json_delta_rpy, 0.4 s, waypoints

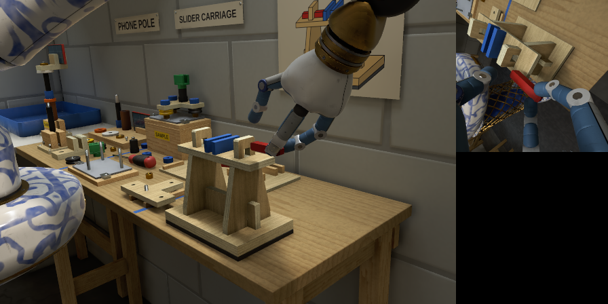R 422 -301 182, -7 62 -78, 2 -79 -62, 38, tips 0 -56 147, 12 5 145, -12 5 146. Base. Camera 35 -722 331, 56 78 -27, 81 -59 -5

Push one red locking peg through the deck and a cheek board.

{"arm": {"position": {"x": 6.2, "y": 7.9, "z": -10.1}, "rotation": {"roll": -0.1, "pitch": -0.8, "yaw": 0.4}, "grip": 0.17, "thumb": {"thumb_x": 0.0, "thumb_y": -0.1, "thumb_z": 0.0}, "index": {"index_x": -6.9, "index_y": -0.9, "index_z": -2.7}, "middle": {"middle_x": 6.6, "middle_y": -1.4, "middle_z": -3.2}}, "base": {"forward": 0.0, "left": -0.1, "turn_left": 0.0}}
